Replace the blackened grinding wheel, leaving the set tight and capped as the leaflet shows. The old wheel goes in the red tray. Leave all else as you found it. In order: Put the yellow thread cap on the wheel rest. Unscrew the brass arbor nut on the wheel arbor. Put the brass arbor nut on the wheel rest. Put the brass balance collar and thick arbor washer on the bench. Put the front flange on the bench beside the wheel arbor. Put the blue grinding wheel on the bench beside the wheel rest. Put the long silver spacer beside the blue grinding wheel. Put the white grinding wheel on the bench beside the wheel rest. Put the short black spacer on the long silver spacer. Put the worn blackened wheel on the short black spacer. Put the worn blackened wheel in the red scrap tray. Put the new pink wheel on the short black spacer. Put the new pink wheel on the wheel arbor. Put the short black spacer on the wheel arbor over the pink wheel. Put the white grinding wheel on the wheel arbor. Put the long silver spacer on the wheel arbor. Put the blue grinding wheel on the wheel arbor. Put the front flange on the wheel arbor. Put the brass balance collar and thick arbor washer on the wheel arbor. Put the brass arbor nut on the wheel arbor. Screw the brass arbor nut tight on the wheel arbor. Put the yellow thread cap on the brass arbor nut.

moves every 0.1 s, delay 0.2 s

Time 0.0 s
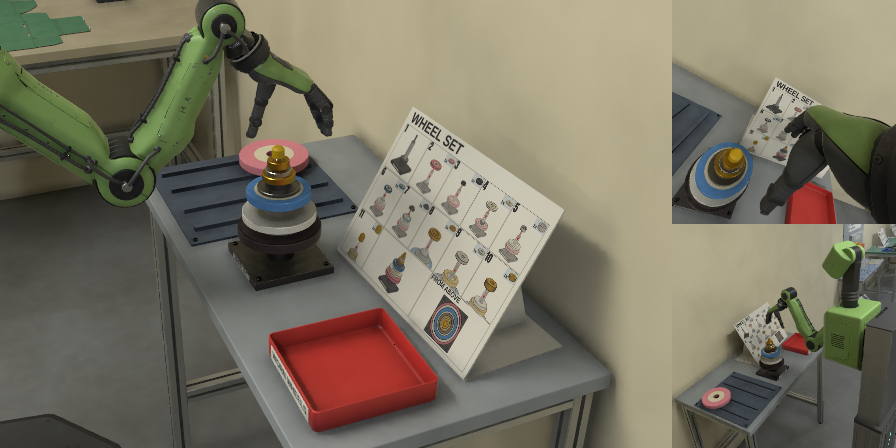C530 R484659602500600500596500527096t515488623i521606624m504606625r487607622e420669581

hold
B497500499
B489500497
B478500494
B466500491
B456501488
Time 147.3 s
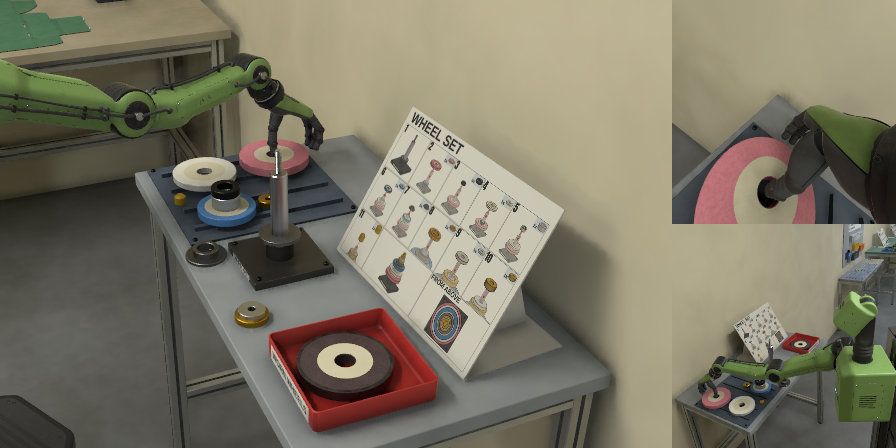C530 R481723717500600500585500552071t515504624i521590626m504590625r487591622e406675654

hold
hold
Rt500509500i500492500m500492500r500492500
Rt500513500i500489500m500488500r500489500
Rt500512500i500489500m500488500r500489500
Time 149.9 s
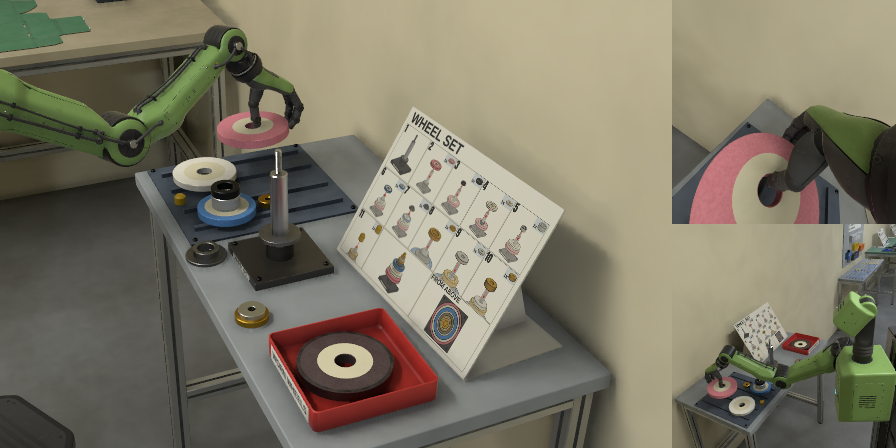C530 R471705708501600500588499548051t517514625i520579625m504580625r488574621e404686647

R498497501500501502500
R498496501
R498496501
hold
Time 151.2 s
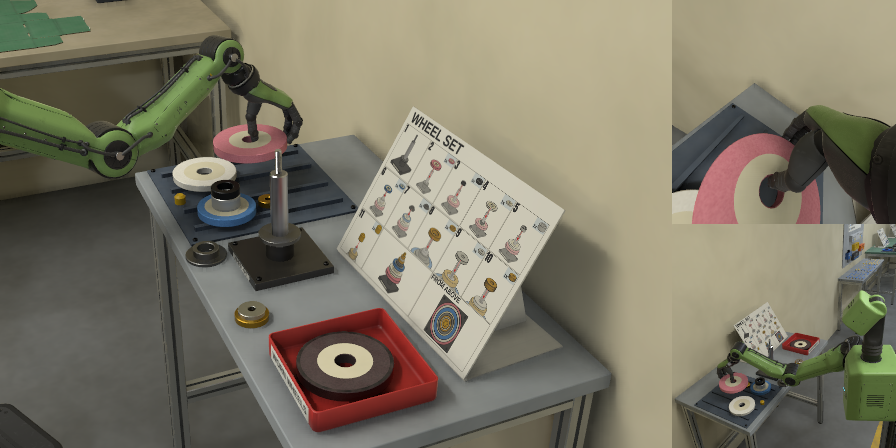C530 R470705688499600500591500541051t515514625i521579625m504580625r488575621e398686631

B466499481
R500499502 B483499492
R500499504499499501500
Rr500495500
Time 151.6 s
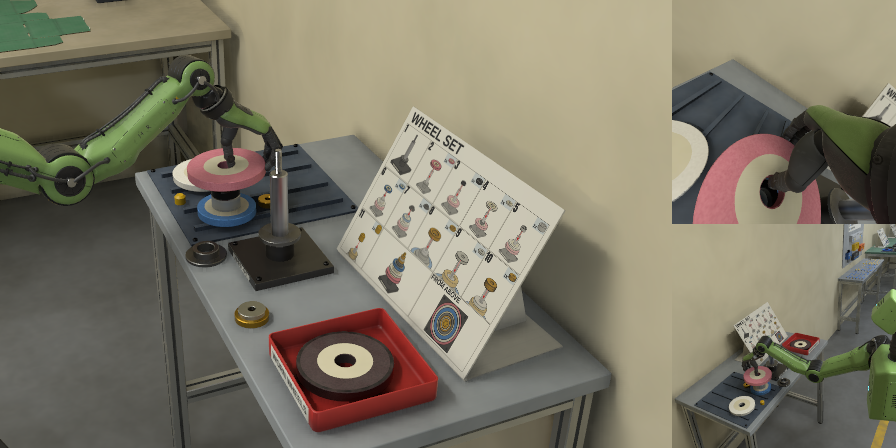C530 R462704658500600501595500533051t514513625i521579625m504580625r488575621e386686608

hold
hold
hold
Rr501493499
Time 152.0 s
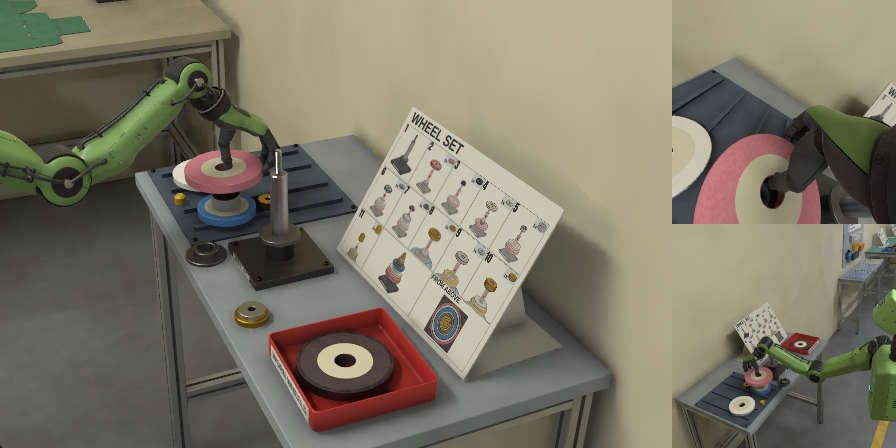C530 R461705659500600500594500534051t514513625i521579625m505580625r487575622e385686608

hold
hold
hold
hold
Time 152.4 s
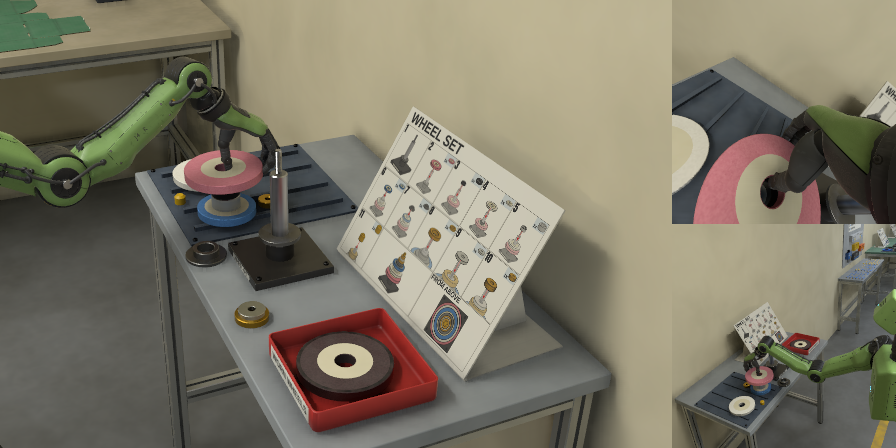C530 R461705658500600500594500533051t514513625i521579625m505580625r487575622e385686608

R500502500499500502500 B500500500
R502507500498501503500
R501509500499501503500
R500508500
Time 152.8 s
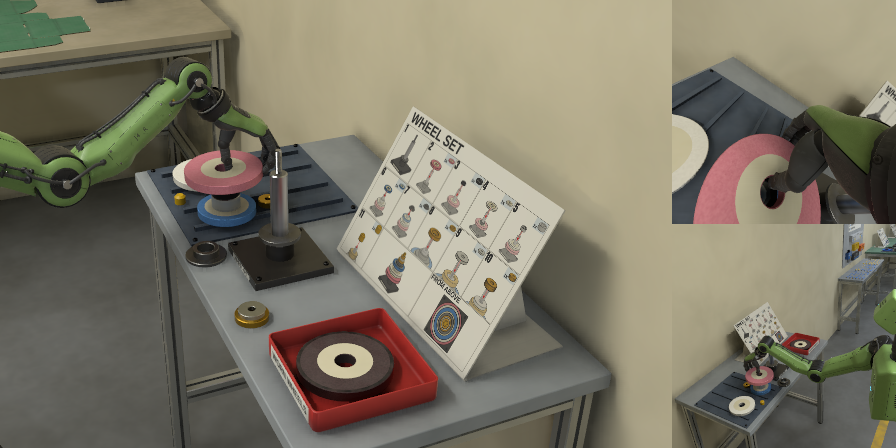C530 R461705658499600499594501533051t514513625i521579625m505580625r487575622e385686608

R499507500
R499505500
hold
hold
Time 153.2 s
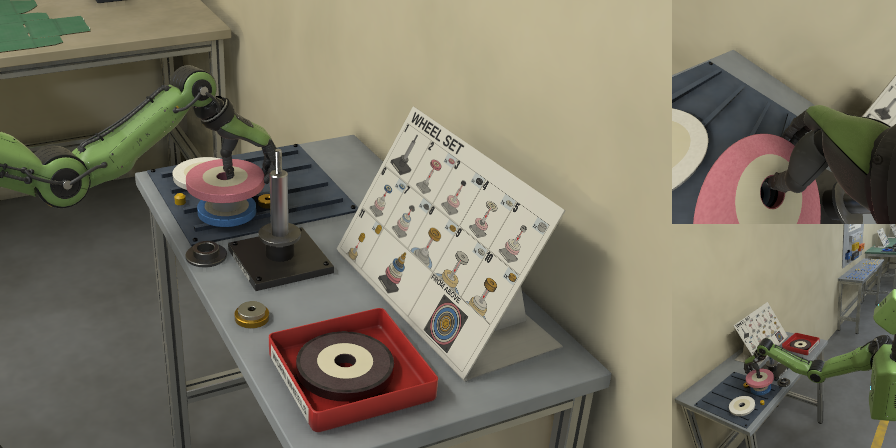C530 R462710658497600499595503532051t514513625i521579625m505580625r487575622e385686608

hold
R499500500500500500500t502538490i500479496m500488498r500495499
Rt500514498i500493499m500496499r500498500
Rt500499500i500501500m500501500r500501500
Rt500498500i500502500m500502500r500502500
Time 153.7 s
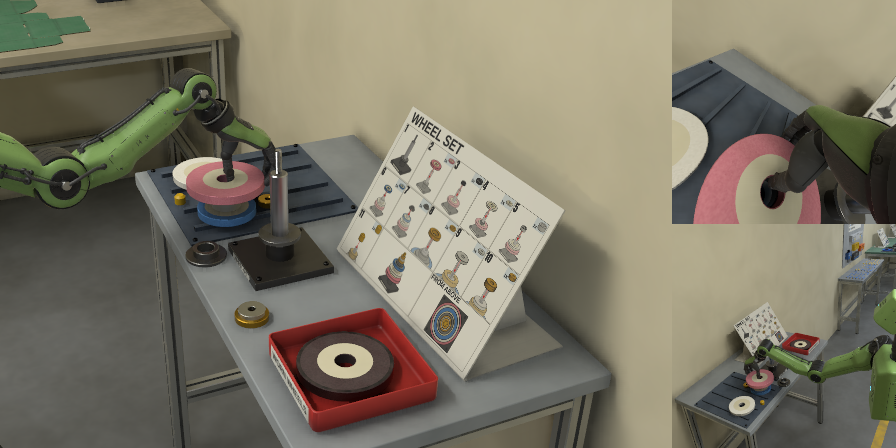C530 R462711658498600499595502533051t514513625i521579625m504580625r487575622e385687608

Rt500497500i500503500m500503500r500503500
Rt500497499i500504500m500504500r500504500
Rt500490499i500511500m500510500r500512500
Rt500494500i500508500m500507500r500510500
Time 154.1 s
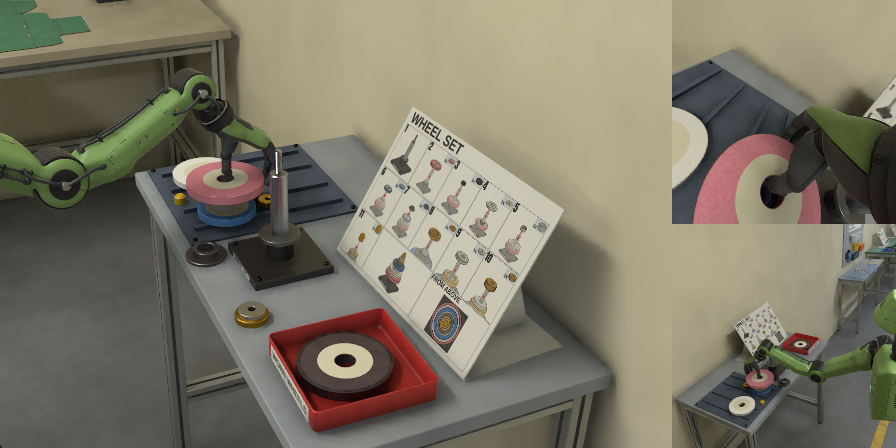C530 R462710658498600499595503532057t514510625i521582625m504583625r487577622e385687608

Rt501497500i500503500m500502500
Rt501502500i500498500m500497500
hold
hold
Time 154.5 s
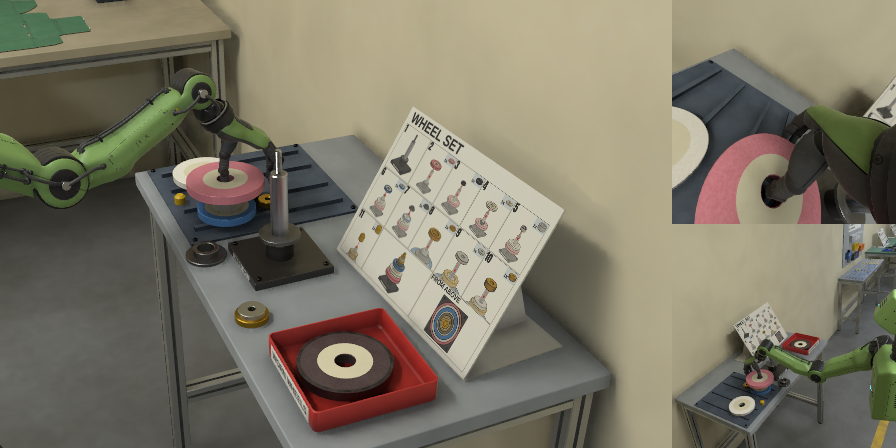C530 R462711658497600499595503532073t514503624i521590625m504591625r487588622e385686608

R500498501i500499500
R500492500
R500485500
R500481500
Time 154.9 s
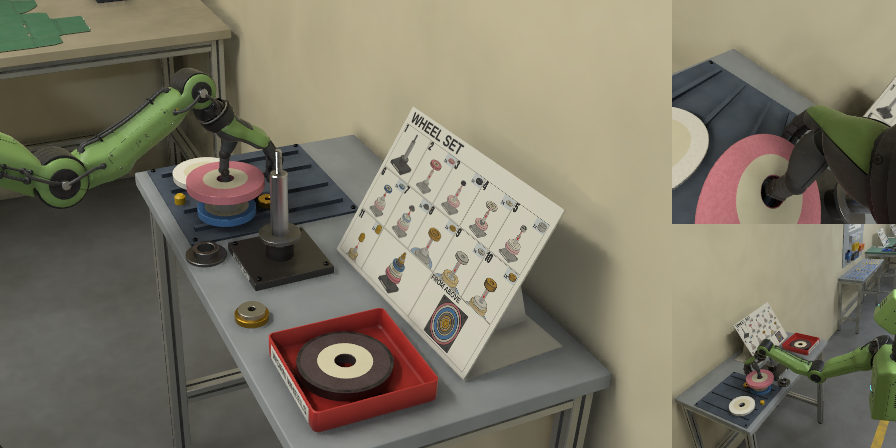C530 R462710658497600499595503532068t515505624i521588625m504588626r487588622e385686608

R500482500
R500489500
hold
hold
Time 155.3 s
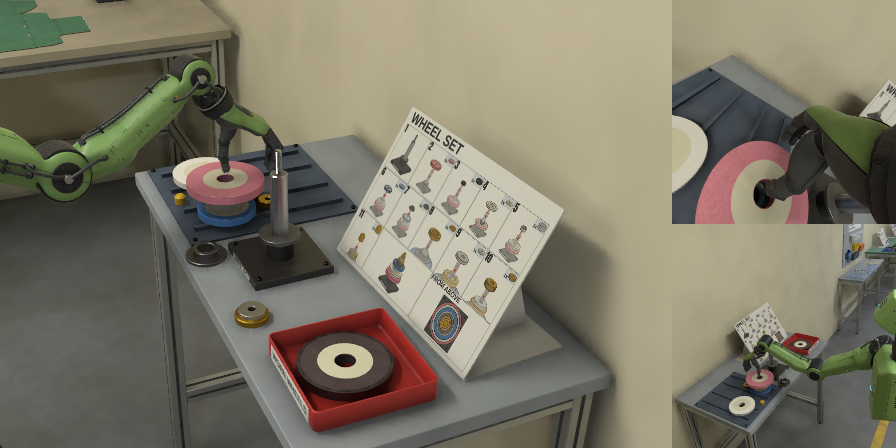C530 R462703658497600499595503532068t515505624i521588625m504588626r487588622e386684609

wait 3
R500500500
hold
hold
R498497498496494498500t500510501i500492500m500492500r500493499
R495493496492486495500t500514501i500488500m500488500r500489499
R490489492486476491500t500512500i500488500m500488500r500488500
R486486489480469489500t500509500i500488500m500488500r500488500
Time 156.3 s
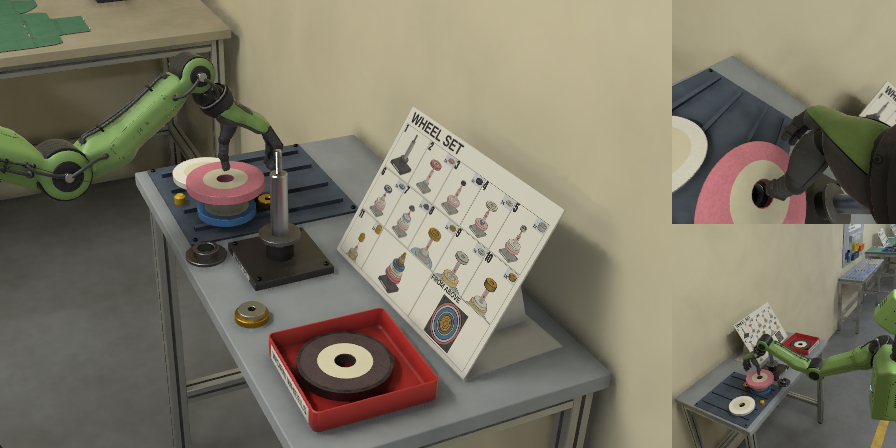C530 R461703657498600497594503535065t515507624i521586626m504586626r487587622e387683609

R482485485475463486500t500509500i500495500m500494500r500490500
R480485482473460483500i500494500m500494500r500495500
R476489478471459481500t500504500i500496500m500496500r500497500
R473491476470460481500t500504498i500496499m500497499
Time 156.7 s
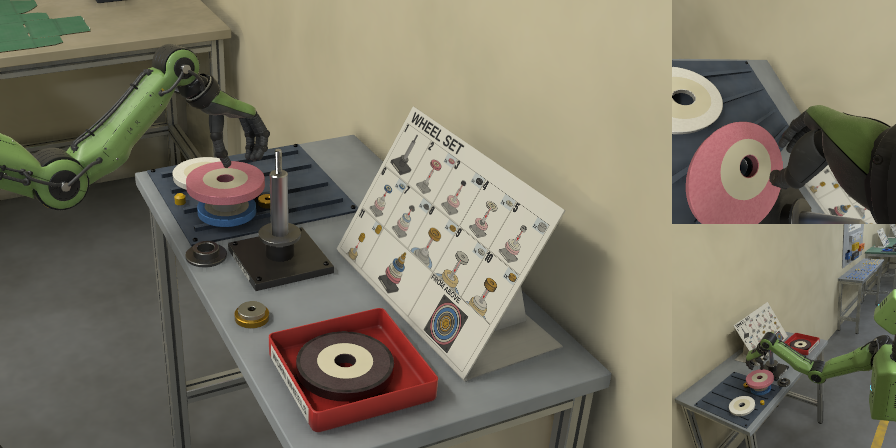C530 R457697652520595475572503569035t515521625i521571626m504571626r487571622e384688607

R468496472469461480500t501514496i499491498m500495498
R465500470468462478500t500501500i500499500m499500500
R463506469468463478500i500502501m500501501
R464510470467464478500t499493502m500502501
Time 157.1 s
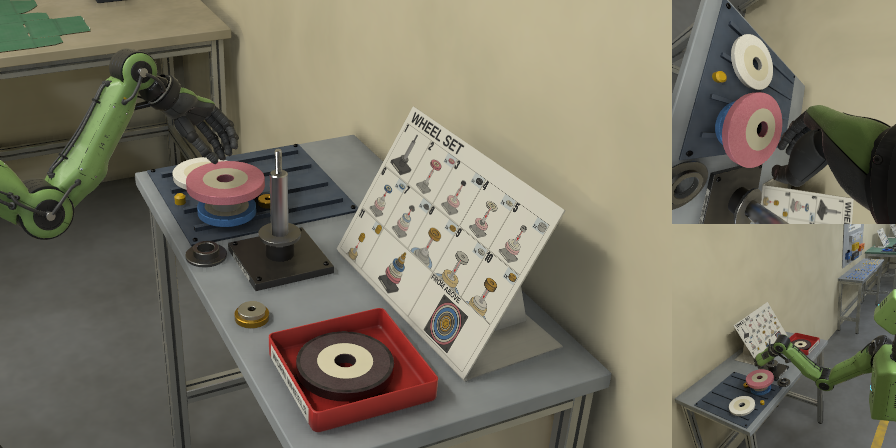C530 R448692642563569464527525593022t516529623i521566625m504567625r487568621e377700599

R469515474466465478500
R477519480465465477500
R488523488464466478500
R498526495464468479500
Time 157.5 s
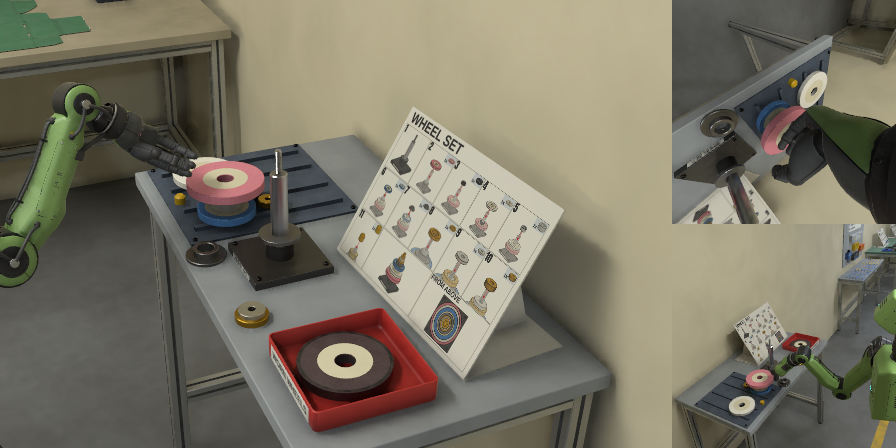C530 R434694632594529483495563577026t515527624i521567626m504567625r487568621e364714583

R507529500466471480500
R511530503469474482500
R510525504476480487500
R507517503484487491500
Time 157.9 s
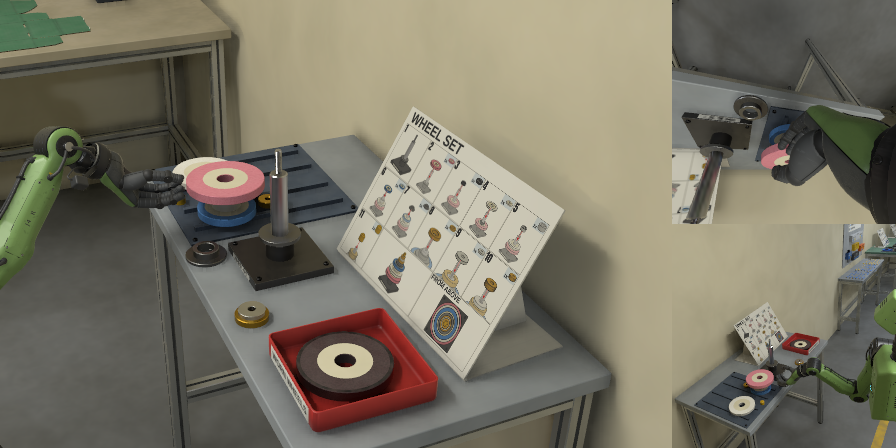C530 R432703630598500521493594533026t515526625i521567626m504567625r487568621e353719567

R504509502492494496500
R501504500497498499500
hold
hold
